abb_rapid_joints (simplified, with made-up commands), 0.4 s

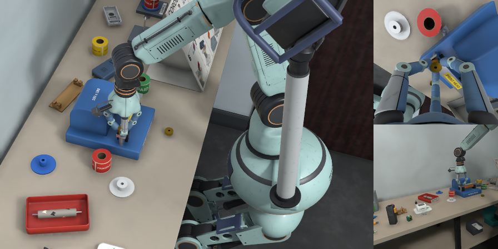R joints -22 6 111 -5 53 97, 378 152 108, 0 1 -100, 29 -96 -1, 21, tips 0 -18 146, 16 9 147, -17 9 147. Torso joints 166. Camera 182 1252 1354, 1 -68 -73, -98 -16 13
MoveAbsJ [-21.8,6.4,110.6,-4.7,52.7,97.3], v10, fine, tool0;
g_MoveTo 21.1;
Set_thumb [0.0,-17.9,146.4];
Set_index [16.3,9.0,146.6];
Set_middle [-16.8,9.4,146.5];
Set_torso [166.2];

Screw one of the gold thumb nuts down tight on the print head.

MoveAbsJ [-21.7,6.5,110.4,-4.7,53.0,151.6], v10, fine, tool0;
g_MoveTo 6.6;
Set_thumb [0.0,-7.4,141.6];
Set_index [2.7,2.3,139.8];
Set_middle [-3.8,2.2,139.6];
